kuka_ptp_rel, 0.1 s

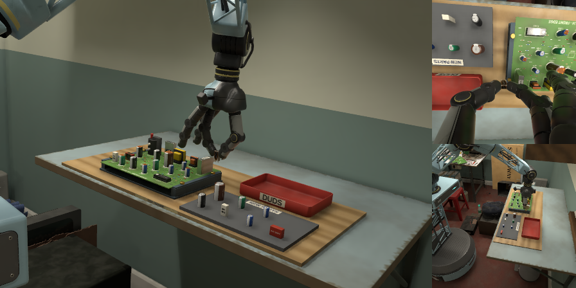R joints 6 47 31 86 -24 54 -64, 792 195 915, -1 4 -100, -10 99 4, 8, tips 0 -17 175, 30 94 176, 0 14 178, -30 94 176. Torso joints 478. Base. Camera -1 -534 1213, 71 66 -26, 69 -72 8

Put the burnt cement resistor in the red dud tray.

PTP_REL {A1 1.36, A2 0.79, A3 -0.20, A4 -1.02, A5 -0.09, A6 0.27, A7 -1.82}
GRIP(0.0)
